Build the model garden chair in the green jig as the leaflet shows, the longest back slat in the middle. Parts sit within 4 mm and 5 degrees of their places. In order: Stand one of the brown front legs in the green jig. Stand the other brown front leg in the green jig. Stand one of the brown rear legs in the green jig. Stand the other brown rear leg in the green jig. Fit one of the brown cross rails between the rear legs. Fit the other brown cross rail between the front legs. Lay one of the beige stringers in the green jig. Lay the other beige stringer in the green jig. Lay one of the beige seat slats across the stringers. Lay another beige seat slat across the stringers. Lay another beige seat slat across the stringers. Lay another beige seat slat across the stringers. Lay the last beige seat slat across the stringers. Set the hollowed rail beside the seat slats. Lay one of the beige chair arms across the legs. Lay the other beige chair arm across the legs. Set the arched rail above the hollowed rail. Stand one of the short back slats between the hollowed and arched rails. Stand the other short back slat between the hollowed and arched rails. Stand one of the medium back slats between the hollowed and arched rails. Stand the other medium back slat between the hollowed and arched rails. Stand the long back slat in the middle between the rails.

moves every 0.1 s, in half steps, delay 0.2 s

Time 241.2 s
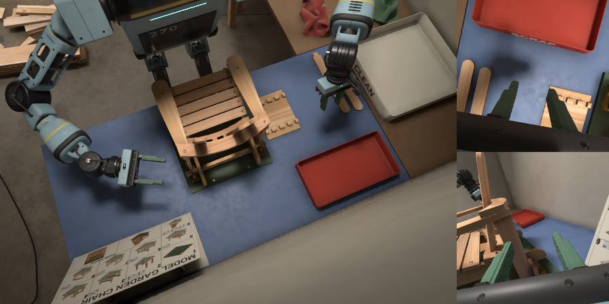C574 R461736300599509492491503400060e352725359 L602739360512597478408502461045e606670448

L590558539519502512500e501524483
L592560540509502504500e501524492
L594560539
L591558537
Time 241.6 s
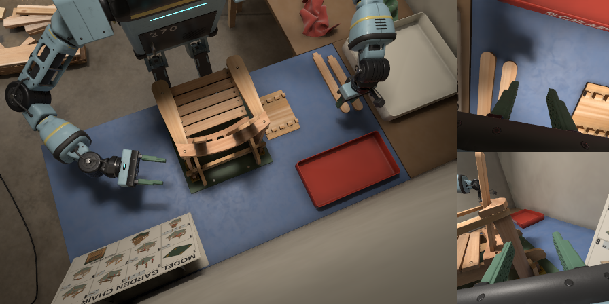C574 R461737300599509492491503400060e352725359 L621754369499600499407499462045e606676443

L585556535
L566548525
L543538517
L520522508
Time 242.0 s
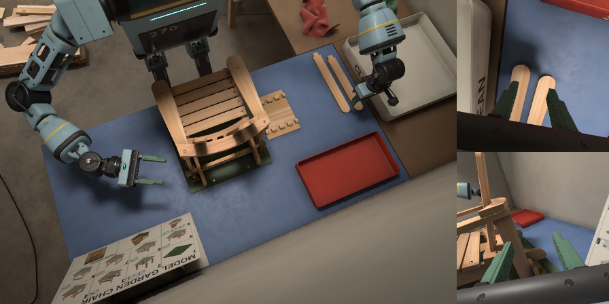C574 R461737300599509492491503400060e352725359 L640766377499600499407499463045e606682441

hold
L500500500500500500500
hold
hold
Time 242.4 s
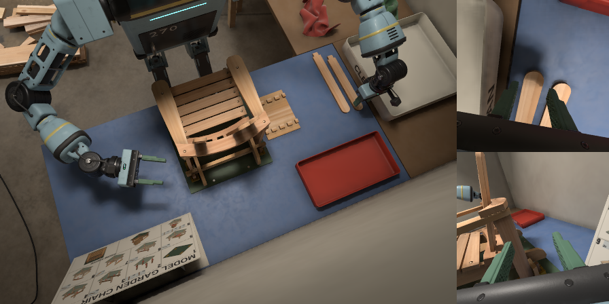C574 R461737300599509492491503400060e352725359 L644770379500600499407499463045e606685439

L499512497
L499526497
L499530497
L500528500
L500526500
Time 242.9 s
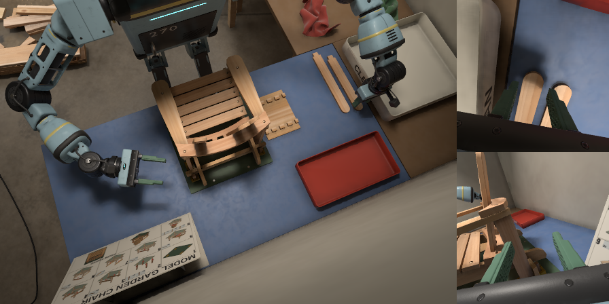C574 R461737300599509492491503400060e352725359 L644773378500600499407499463045e606687438

L500522500
L500512500
hold
hold
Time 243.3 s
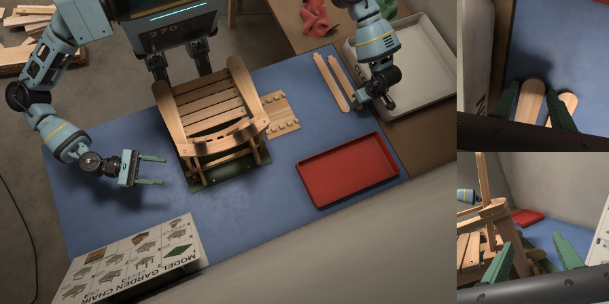C574 R461737300599509492491503400060e352725359 L644779378499600499407499463045e605690436

L500500500498500499460
L500500500498500499460
L500500500500500500460
L500500500500500500490
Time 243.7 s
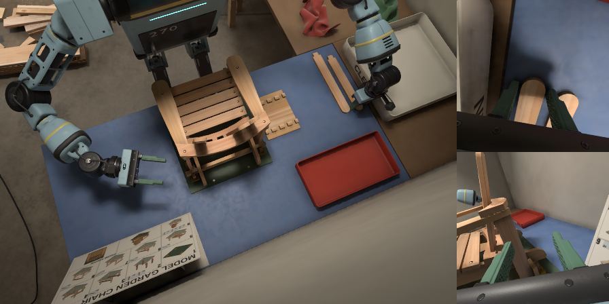C574 R461737300599509492491503400060e352725359 L644779378500600499407499463044e605690436

L500496500500500500490
L500480500500500500490
L499460502
L495436502e505464524
